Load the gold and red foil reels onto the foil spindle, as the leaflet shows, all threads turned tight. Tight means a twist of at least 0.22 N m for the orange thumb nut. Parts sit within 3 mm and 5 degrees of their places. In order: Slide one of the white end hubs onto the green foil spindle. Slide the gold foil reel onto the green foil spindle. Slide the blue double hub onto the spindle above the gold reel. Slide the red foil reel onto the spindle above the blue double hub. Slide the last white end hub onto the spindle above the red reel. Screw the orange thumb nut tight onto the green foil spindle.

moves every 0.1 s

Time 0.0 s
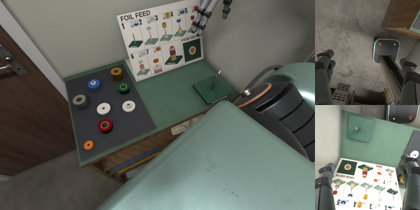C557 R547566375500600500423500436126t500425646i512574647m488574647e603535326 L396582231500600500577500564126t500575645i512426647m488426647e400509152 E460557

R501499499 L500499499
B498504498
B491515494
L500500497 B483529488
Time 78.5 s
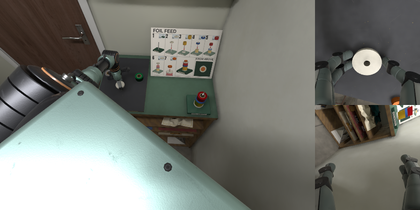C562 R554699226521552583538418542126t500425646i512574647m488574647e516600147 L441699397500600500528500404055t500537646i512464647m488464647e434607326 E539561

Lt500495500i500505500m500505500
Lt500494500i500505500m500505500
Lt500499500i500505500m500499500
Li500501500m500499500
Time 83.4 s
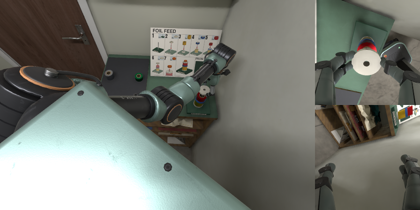C562 R554699226521552583538418542126t500425646i512574647m488574647e515600147 L564663360499600500519500402046t500532645i512469646m488467646e505605307 E539561

L501513500
L499515500
L498517499
L499518499
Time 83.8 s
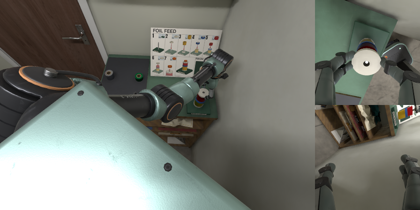C562 R554699226521552583538418542126t500425646i512574647m488574647e516600147 L565670361499600500519500402046t500531645i512469646m488467646e506604308 E539561

L499515499
L498511500
L498505500
hold
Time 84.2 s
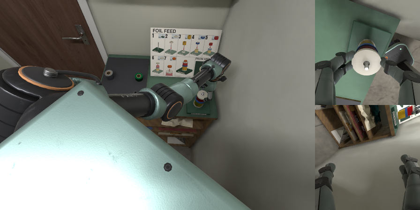C562 R554699226521552583538418542126t500425646i512574647m488574647e515600147 L564674361499600500519500402046t500531645i512469646m488467647e506603309 E539561

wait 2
Lt500490498i500508498m500509498
Lt500497500i500503500m500503500
Lt500501500i500499500m500499500
Lt500502500i500498500m500498500
Lt500503500i500496500m500496500
L499499499t500504500i500496500m500496500
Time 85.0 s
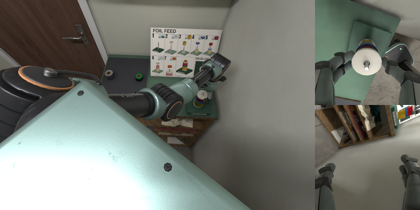C562 R554699226521552583538418542126t500425646i512574647m488574647e516600147 L564674361499600500519500402053t500535646i512466646m488464647e506603309 E539561

Lt500510500i500490500m500492500
Lt500508500i500492500m500494500
hold
Lm500499500
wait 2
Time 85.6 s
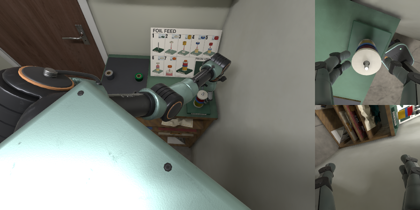C562 R554699226521552583538418542126t500425646i512574647m488574647e516600147 L565674361499600500519500402068t500543646i512458646m488458647e506603309 E539561

L499497500
L499489499
L498481499
L494475499
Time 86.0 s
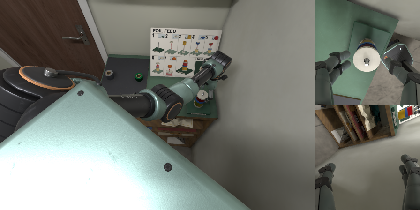C562 R554699226521552583538418542126t500425646i512574647m488574647e516600147 L564670361500600500519500402068t500543646i512458646m488458647e506604308 E539561

L488473499500499500500
L476478500500498500500
L462486500500498500500
L450494501500497500500
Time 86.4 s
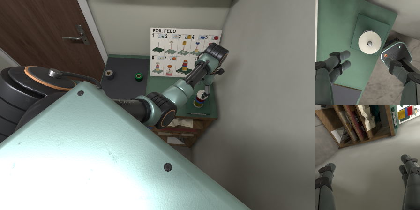C562 R554699226521552583538418542126t500425646i512574647m488574647e515600147 L555661361500600500521500402068t500543646i512458646m488458647e499611304 E539561

L446500501500497500500
L445504501500497501500
L446506500500497501500
L447507500500496500500
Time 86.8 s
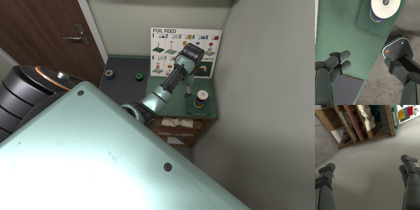C562 R554699226521552583538418542126t500425646i512574647m488574647e516600147 L532662361500600501525501403068t500543646i512458646m488458647e483621301 E539561

L445509501499496500500
L446509501499496500500
L445509501500496501500
L445509501500496500500
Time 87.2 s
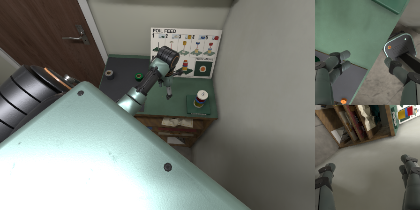C562 R554699226521552583538418542126t500425646i512574647m488574647e516600147 L509667362500600501531501405068t500543646i512458646m488458647e459625302 E539561

L447509500500496500500
L446510500500496500500
L446510500500496500500
L446509501500496500500
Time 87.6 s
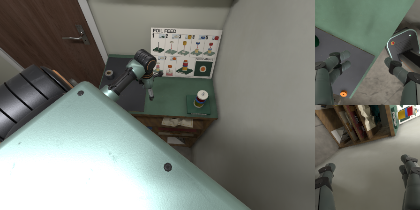C562 R554699226521552583538418542126t500425646i512574647m488574647e516600147 L486671363500600501536501407068t500543646i512458646m488458647e432620304 E539561

L446509501499496500500
L446510501500496500500
L447510501500496500500
L447509500500496500500
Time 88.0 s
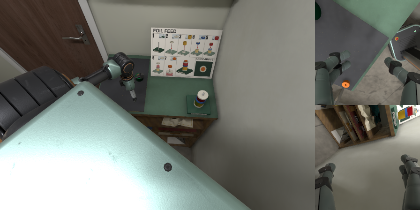C562 R555699226521552583538418542126t500425646i512574647m488574647e516600147 L463675363500600501542501409068t500543646i512458646m488458647e408603307 E539561

L448509501500496500500
L447509501500496500500
L448510501500496500500
L448511501500497500500
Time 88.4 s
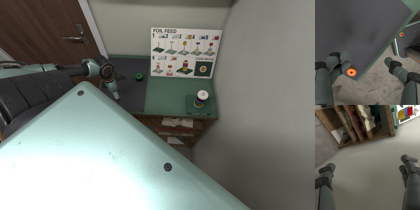C562 R555699226521552583538418542126t500425646i512574647m488574647e517600147 L440680364500600500547501412068t500543646i512458646m488458647e395581313 E539561

L449511501500497500500
L452512500500497500500
L457514500500498500500
L470515500
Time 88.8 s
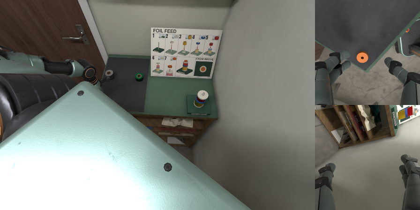C562 R555699226521552583538418542126t500425646i512574647m488574647e516600147 L419686365500600500551500414068t500543646i512458646m488458647e392570316 E539561

L484514500500499500500
L494509499
hold
hold
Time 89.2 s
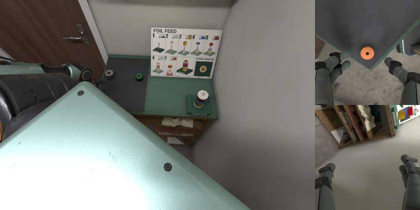C562 R555699226521552583538418542126t500425646i512574647m488574647e517600147 L415690365500600500551500414068t500543646i512458646m488458647e392576312 E539561

hold
hold
hold
L502499500
hold
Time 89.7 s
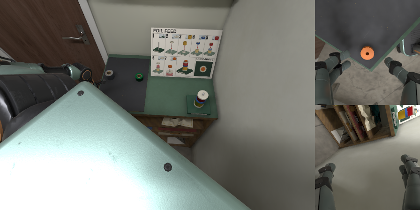C562 R555699226521552583538418542126t500425646i512574647m488574647e517600147 L415690365500600500551500414068t500543646i512458646m488458647e392577312 E539561

hold
hold
L501504500t500492500i500508500m500508500
L502510501t500488500i500512500m500512500
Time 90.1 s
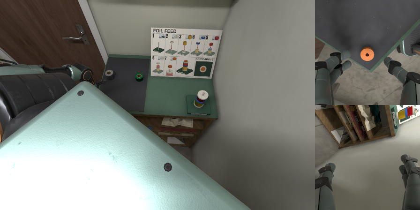C562 R555699226521552583538418542126t500425646i512574647m488574647e516600147 L415691365500600500551500414061t500540646i512462646m488461647e392578311 E539561

L502514500t500496500i500502500m500502500
L502516500t500495499i500504500m500504500
L502515500t500496500i500503500m500504500
L502511500t500495499m500504499
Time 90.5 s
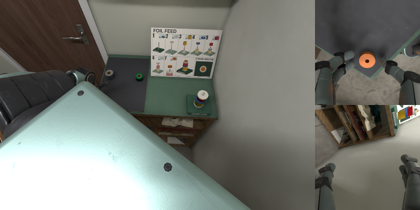C562 R555699226521552583538418542126t500425646i512574647m488574647e517600147 L416698365500600500551500414048t500532645i512467647m488468647e396589307 E539561

L501505499t500491498i500507499m500507499
Lt500498500i500501500m500502500
Lt500494499i500505499m500505499
Lt500504501i500499500m500499500
Lt500498501i500503501m500503501
Lt500497501i500504501m500503501
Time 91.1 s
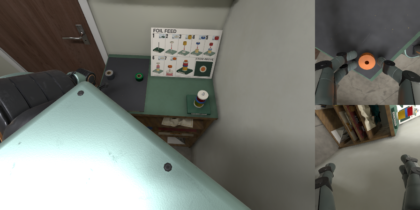C562 R555699226521552583538418542126t500425646i512574647m488574647e517600147 L416699365500600500551500414040t500528645i512471646m488472646e397591306 E539561

hold
Lt500495500i500505500m500505500
Lt500495500i500506500m500505500
Lt500495500i500506500m500505500
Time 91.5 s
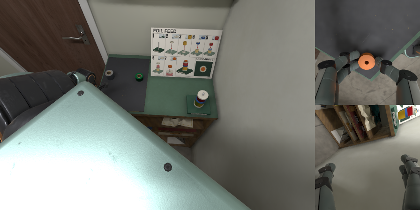C562 R555699226521552583538418542126t500425646i512574647m488574647e516600147 L416699365500600500551500414028t500522646i512477647m488477647e397591306 E539561

Lt500499500i500506500m500501500
Lt500501500i500506500
Lt500498499i500501499m500502499
Lt500491497i500504498m500506498
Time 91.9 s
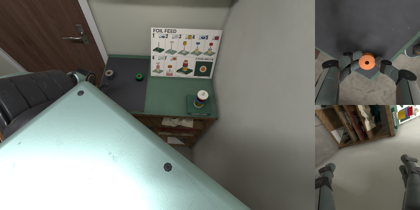C562 R555699226521552583538418542126t500425646i512574647m488574647e516600147 L416699365500600500551500414026t500523646i512482647m488477647e397591306 E539561

Lt500486495i500507497m500510497
Lm500509498
L501498500t500489496m500510497
L501490500i500508497
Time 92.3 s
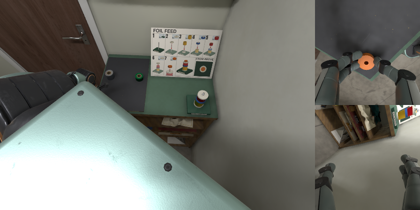C562 R555699226521552583538418542126t500425646i512574647m488574647e517600147 L416699365500600500551500414023t500520645i512482646m488478647e397591306 E539561

L503481500
L512475499t500489496m500511497
L524472498500499500500t500488496
L537471497500498500500i500508497
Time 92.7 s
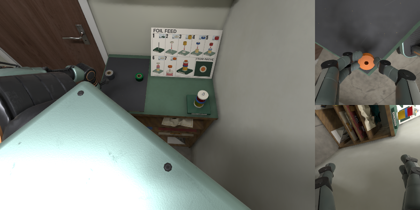C562 R555699226521552583538418542126t500425646i512574647m488574647e517600147 L421690365500600501552501415023t500520645i512482646m488478647e393579311 E539561

L546472497500498500500
L549475497499498500500t500487496m500511497
L550477497499497500500i500509498m500512497
L551479497500497500500i500509497
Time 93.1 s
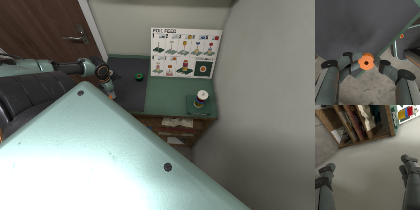C562 R555699226521552583538418542126t500425646i512574647m488574647e516600147 L440679364500600500555500417023t500520645i512482646m488478647e394579314 E539561

L553481497500497500500t500487495m500512496
L553483497500497500500t500486495i500510497m500513496
L553484497500497500500
L554485497500497500500
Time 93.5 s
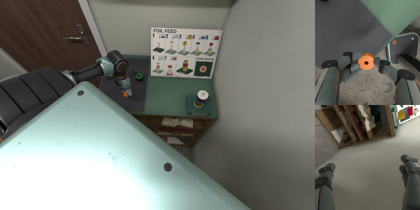C562 R555699226521552583538418542126t500425646i512574647m488574647e517600147 L463671362500600500559500419022t500520645i512482646m488478647e406600309 E539561

L555487497500497500500
L554488497500497500500
L555488496500497500500
L555489496500497501500
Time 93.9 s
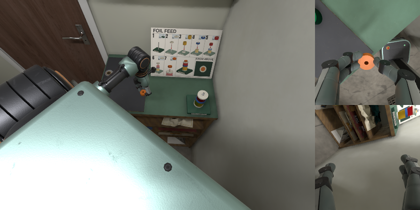C562 R554699226521552583538418542126t500425646i512574647m488574647e516600147 L486666361500600500562500422022t500520645i512482646m488478647e431619305 E539561

L554491496500497501500
L556492497500497500500
L555492497501497500500
L555493497501497500500
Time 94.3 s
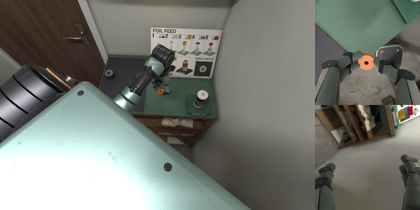C562 R554699226521552583538418542126t500425646i512574647m488574647e516600147 L510663360500600500566500425022t500520645i512482646m488478647e460625301 E539561

L555494496500497500500
L554495497500497500500
L554496497501497500500
L554498497
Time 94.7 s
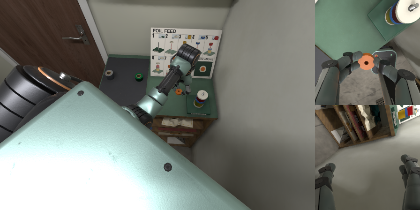C562 R554699226521552583538418542126t500425646i512574647m488574647e516600147 L533661359499600500569501428022t500520645i512482646m488478647e484621299 E539561

L554499497500498499500
L550500497500498499500
L545501497501498500500
L532503498
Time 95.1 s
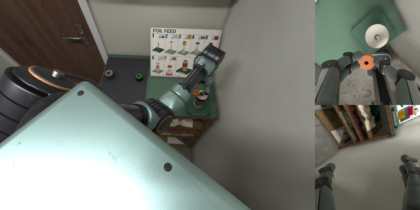C562 R554699226521552583538418542126t500425646i512574647m488574647e516600147 L555661357499600500571501430022t500520645i512482646m488478647e500612301 E539561

L521503498500499499500
L509502499
hold
hold
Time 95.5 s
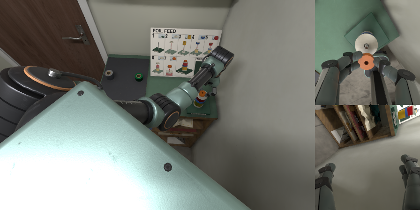C562 R554699226521552583538418542126t500425646i512574647m488574647e516600147 L561662357499600500572500430022t500520645i512483646m488478647e504608302 E539561

hold
hold
L498499500
L497499500
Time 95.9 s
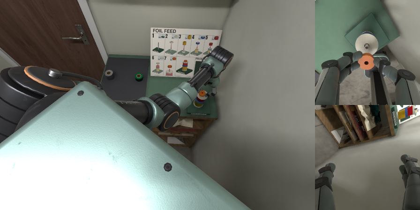C562 R554699226521552583538418542126t500425646i512574647m488574647e516600147 L561662357499600500572500430022t500520645i512483646m488478647e504609302 E539561

hold
hold
hold
L503499503
L507498508
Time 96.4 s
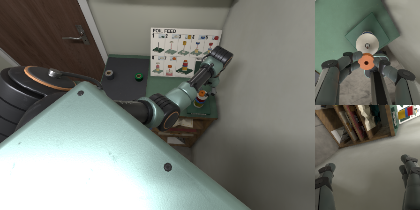C562 R554699226521552583538418542126t500425646i512574647m488574647e516600147 L561663358499600500572500430022t500520645i512483646m488478647e504608303 E539561

L509499510
L508502508500500499500
L505504505
L501504502
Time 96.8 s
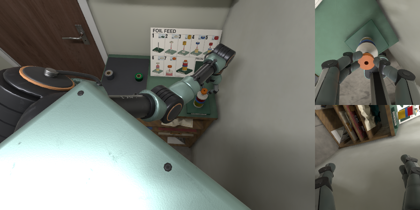C562 R554699226521552583538418542126t500425646i512574647m488574647e516600147 L565664361500600500572500430022t500520645i512483646m488478647e506604307 E539561

L499503499
hold
L499499499
hold
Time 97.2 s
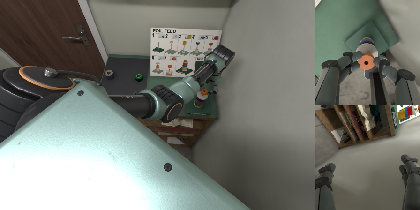C562 R554699226521552583538418542126t500425646i512574647m488574647e516600147 L565665361500600500572500430022t500520645i512483646m488478647e506604308 E539561

hold
hold
L499500500
L499502499
L499504499
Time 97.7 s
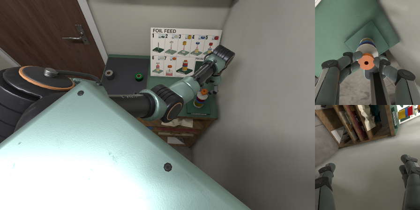C562 R554699226521552583538418542126t500425646i512574647m488574647e516600147 L565666361500600500572500430022t500520645i512483646m488478647e506604308 E539561

L499505500
L499504500501500500500m500514495
L499504499
L499504499
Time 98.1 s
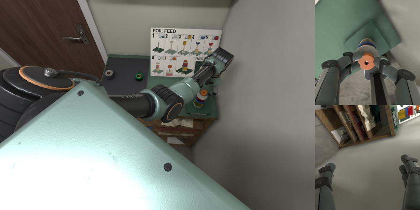C562 R554699226521552583538418542126t500425646i512574647m488574647e516600147 L565668361500600501572500430022t500520645i512483646m488478647e506604308 E539561

L499504500
L499502500
L499499499
hold
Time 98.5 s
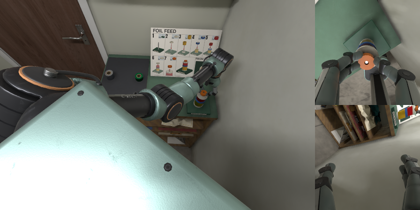C562 R554699226521552583538418542126t500425646i512574647m488574647e516600147 L565668362500600501572501430022t500520645i512483646m488478646e506604308 E539561

hold
hold
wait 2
L498499499500511500500
L498499499499524500500t500484494i500511496m500514495
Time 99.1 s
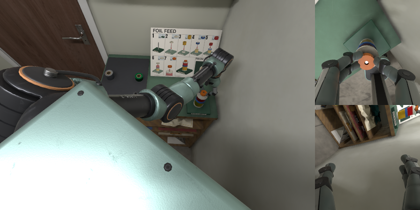C562 R554699226521552583538418542126t500425646i512574647m488574647e516600147 L565668361500600501568500426022t500520645i512483646m488479646e506604308 E539561

L497499498499540500500
L496499498500551500500t500483493m500515495
L495499499500557500500
L495499500500558500500
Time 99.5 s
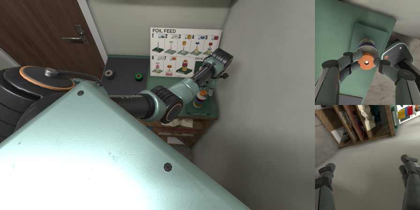C562 R554699226521552583538418542126t500425646i512574647m488574647e515600147 L564668361500600500505500400022t500520645i512483646m488479646e505605307 E539561

L495499501500559500500
L496499502500558500500
L496499503500557500500
L496499503500559500500
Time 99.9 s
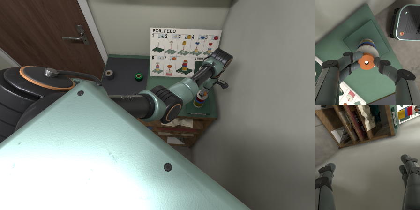C562 R554699226521552583538418542126t500425646i512574647m488574647e515600148 L564668360500600499427499431022t500520645i512483646m488479646e505605308 E539561

L497499504501558500500
L498499504501559499500
L498499505500558499500
L499499505500559500500
